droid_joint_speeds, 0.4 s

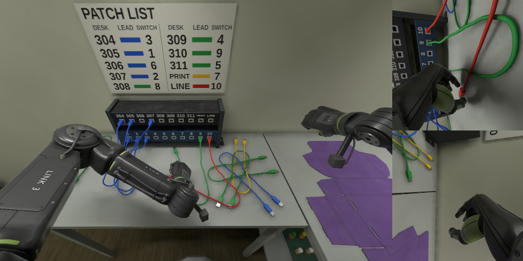R joints 29 80 -19 121 50 -62 -13, 493 -422 1008, 43 -56 -71, 79 61 0, 15, tips 15 26 124, 15 68 125, 6 44 74, -10 40 66, -21 39 60. L joints 83 16 -119 121 24 -103 71, 420 94 817, 33 62 -71, -89 47 0, 15, tips 15 -26 124, 15 -68 125, 7 -43 74, -10 -40 66, -21 -39 59. Torso joints 376. Base. Head 0 42. Camera 106 -2 1352, 75 0 -67, 0 -100 0

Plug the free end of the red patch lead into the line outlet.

[0.00, 0.00, 0.00, 0.00, 0.00, 0.00, 0.00, 0.85, 0.000, 0.000, 0.000, 0.000, 0.000, 0.000, 0.000, 0.000, 0.000, 0.000, 0.000, 0.000, 0.000, 0.000, 0.000, -0.01, 0.00, -0.01, -0.02, -0.02, 0.02, 0.00, 0.89, 0.001, -0.015, -0.001, 0.001, 0.011, -0.002, 0.000, 0.000, 0.000, 0.000, 0.000, 0.000, 0.000, 0.000, 0.000, 0.000, 0.000, 0.000, 0.000, 0.00, 0.00]
